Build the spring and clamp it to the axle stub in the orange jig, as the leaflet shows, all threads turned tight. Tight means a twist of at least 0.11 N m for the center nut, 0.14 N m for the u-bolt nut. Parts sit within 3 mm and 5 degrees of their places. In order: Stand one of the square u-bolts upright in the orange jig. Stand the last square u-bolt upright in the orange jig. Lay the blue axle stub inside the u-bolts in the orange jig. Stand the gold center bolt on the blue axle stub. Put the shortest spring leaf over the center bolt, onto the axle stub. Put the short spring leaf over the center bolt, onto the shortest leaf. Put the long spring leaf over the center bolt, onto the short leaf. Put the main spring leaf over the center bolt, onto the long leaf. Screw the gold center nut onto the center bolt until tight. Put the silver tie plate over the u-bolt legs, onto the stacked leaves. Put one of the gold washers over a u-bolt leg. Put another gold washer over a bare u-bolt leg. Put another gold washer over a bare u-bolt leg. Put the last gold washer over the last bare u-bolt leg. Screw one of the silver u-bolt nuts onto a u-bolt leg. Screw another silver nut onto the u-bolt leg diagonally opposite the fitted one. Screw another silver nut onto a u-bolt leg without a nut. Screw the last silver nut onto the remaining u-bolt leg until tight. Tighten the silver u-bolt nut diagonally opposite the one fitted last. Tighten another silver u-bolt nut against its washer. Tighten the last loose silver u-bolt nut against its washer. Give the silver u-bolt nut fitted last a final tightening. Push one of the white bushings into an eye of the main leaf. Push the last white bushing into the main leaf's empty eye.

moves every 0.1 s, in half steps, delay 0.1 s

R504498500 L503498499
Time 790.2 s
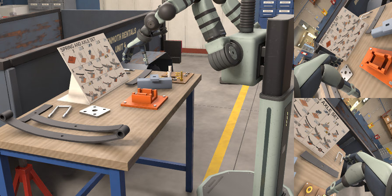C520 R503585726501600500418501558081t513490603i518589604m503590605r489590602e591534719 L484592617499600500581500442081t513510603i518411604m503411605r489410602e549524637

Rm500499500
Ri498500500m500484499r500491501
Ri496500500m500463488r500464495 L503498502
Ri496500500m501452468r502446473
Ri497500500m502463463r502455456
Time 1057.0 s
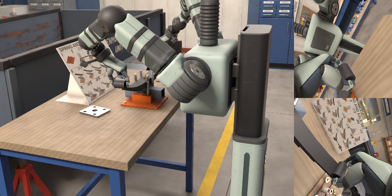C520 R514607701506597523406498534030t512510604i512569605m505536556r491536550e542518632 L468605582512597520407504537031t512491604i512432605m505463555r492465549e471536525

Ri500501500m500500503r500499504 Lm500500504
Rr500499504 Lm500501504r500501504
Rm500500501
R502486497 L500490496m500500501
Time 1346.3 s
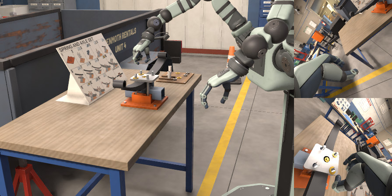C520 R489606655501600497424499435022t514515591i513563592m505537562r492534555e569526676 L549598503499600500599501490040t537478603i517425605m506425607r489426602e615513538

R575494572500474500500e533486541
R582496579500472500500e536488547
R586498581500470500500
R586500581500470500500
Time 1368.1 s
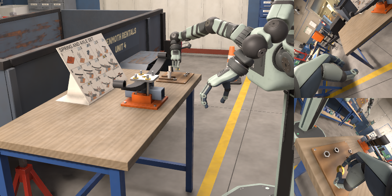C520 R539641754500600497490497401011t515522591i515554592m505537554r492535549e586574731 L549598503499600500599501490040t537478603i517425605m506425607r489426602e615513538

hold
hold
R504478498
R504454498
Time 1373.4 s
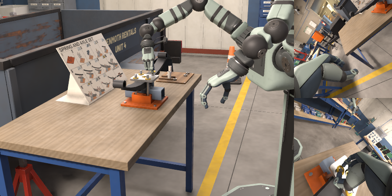C520 R502614647512599500490501401011t515522591i515554592m505538554r492535549e560539687 L549598503499600500599501490040t537478603i517425605m506425607r489426602e615513538

R503512499
R503508499
hold
hold
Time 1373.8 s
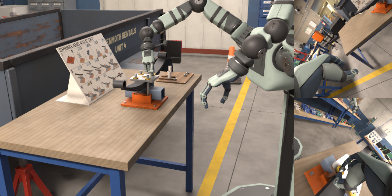C520 R502617647512599500490501401011t515522591i515554592m505538554r492535549e559540687 L549598503499600500599501490040t537478603i517425605m506425607r489426602e615513538

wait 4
Rt499501499i500497499
Rt500499500i500499500
Ri500501500
Rt500499500
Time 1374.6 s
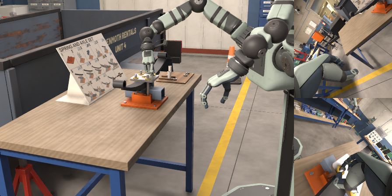C520 R502617647512599500490501401011t514522591i514554592m505538554r492535549e559540687 L549598503499600500599501490040t537478603i517425605m506425607r489426602e615513538

Rt500499500i500503500
Rt499495500i499506500m500499504r500499503
Rt499493501i499508499m500500505r500499504
Rt499495500m500500505r500499505
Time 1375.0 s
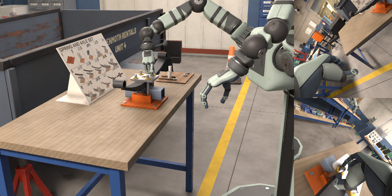C520 R502617647512599500490501401016t514519591i514558592m505537556r492534550e559540687 L549598503499600500599501490040t537478603i517425605m506425607r489426602e615513538

Rm500500505r500500504
hold
R502490501
R502474501m500500501
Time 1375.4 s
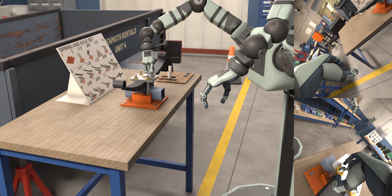C520 R502617647512599500490501401022t513515591i514563591m505537561r492534555e559540687 L549598503499600500599501490040t537478603i517425605m506425607r489426602e615513538

R502462501m500500501
R504462500
R504472500
R502486501
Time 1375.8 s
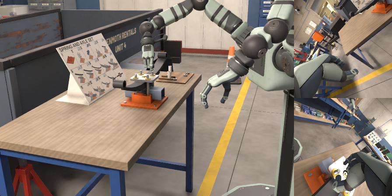C520 R502611647512599500490501401022t513515591i514563591m505537562r492534555e561538687 L549598503499600500599501490040t537478603i517425605m506425607r489426602e615513538

hold
R502500501
hold
Rt500500501i499501502
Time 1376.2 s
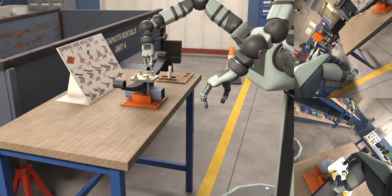C520 R501609647512599500490501401022t513515591i514563591m505537562r492534555e561537687 L549598503499600500599501490040t537478603i517425605m506425607r489426602e615513538

Rt501496506i499506508
Rt501487513i499515513
Rt502479512i500520511
Rt500479507i501516505
Ri501508500
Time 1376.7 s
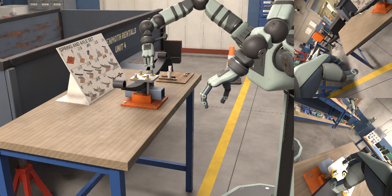C520 R502609647512599500490501401035t514508600i512574602m505537562r492534555e561537687 L549598503499600500599501490040t537478603i517425605m506425607r489426602e615513538

Rt498494499i500504499
Rt498497499
hold
hold
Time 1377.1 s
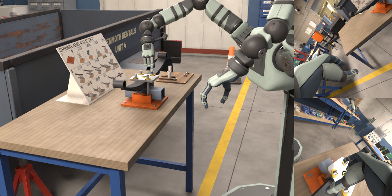C520 R502609647512599500490501401059t513491604i513587605m505537562r492534555e561537687 L549598503499600500599501490040t537478603i517425605m506425607r489426602e615513538

hold
R511486509t500508501i500496501
R523474524499498502500t500511501i500493501
R542472549499496502500t500514501i500490501
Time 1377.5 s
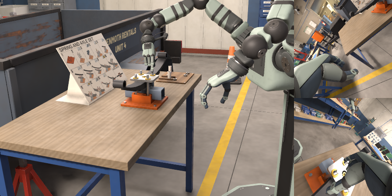C520 R502609647512599500490501401059t513491604i513588604m505537562r492534555e562537688 L549598503499600500599501490040t537478603i517425605m506425607r489426602e615513538

R562480571499494502500t500512500i500490500
R574490585498492503500t500512500i500490500
R579496591500492504500t500512500i500489500
R579498599500492504500t500512500i500489500
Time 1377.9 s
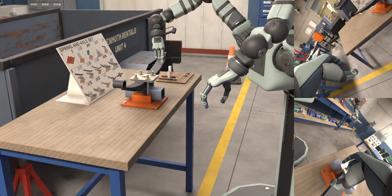C520 R515604663510600499495500400035t513508604i513574605m505537562r492534555e573530695 L549598503499600500599501490040t537478603i517425605m506425607r489426602e615513538

R575498601498490503500t500504500i500488500e561486539
R565498606498490503500t500501500i500495500e552498538
R555498611499490502500t500501500i500495500e538504534
R537500616500490504500t500503500e522516536
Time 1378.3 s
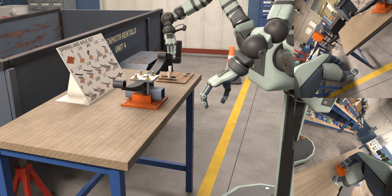C520 R529604682506600498501498400022t513515604i513563605m505537562r492534555e587526703 L549598503499600500599501490040t537478603i517425605m506425607r489426602e615513538

R521500618500490504500t500499500i500499500
R510504618498488503500t501508499i501492499m500500499
R503512609498488503500t500501500i500499500m499500500
R501538584498492503500t500505499i500496499m499500500
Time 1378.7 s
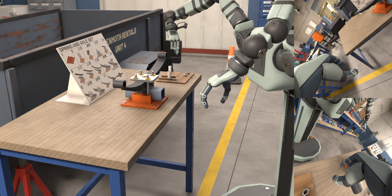C520 R533605710503600496510495401016t513518604i513558605m505537562r492534555e590532712 L549598503499600500599501490040t537478603i517425605m506425607r489426602e615513538

R500566555501494503500t499499500i499503500m500500501
R500594526
R500608507502500501500
R501600498
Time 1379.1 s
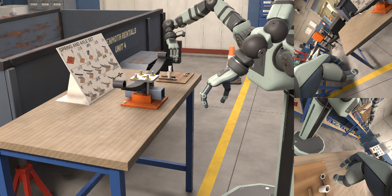C520 R533621720502600495513495401016t513519604i513559605m505537563r492534555e584543718 L549598503499600500599501490040t537478603i517425605m506425607r489426602e615513538

R501582498
R503556499
R504534498
R502516497
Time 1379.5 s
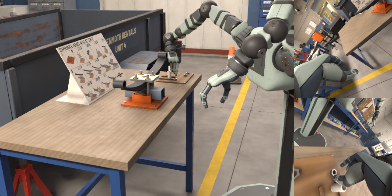C520 R533637721502600495512495401017t512519604i512560605m505537563r492534555e577551719 L549598504499600500599501490040t537478603i517425605m506425607r489426602e615513538

hold
hold
hold
R503498499
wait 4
R501498498
R502498497
R502498497
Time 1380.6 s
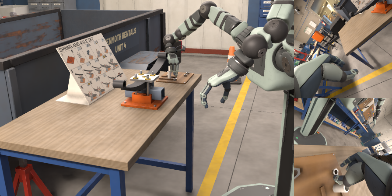C520 R533639720501600496512495401017t512519604i512560605m505537563r492534555e576552719 L549598503499600500599501490040t537478603i517425605m506425607r489426602e615513538

hold
hold
R501506498500498500500
R501514498
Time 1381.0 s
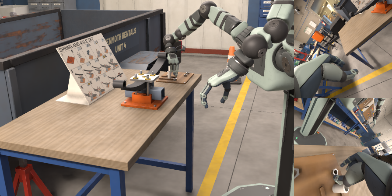C520 R533639720501600496513495401017t512519604i512560605m505537563r492534555e576552719 L549598503499600500599501490040t537478603i517425605m506425607r489426602e615513538

R502520497
R502518497
R502514497
R501508498
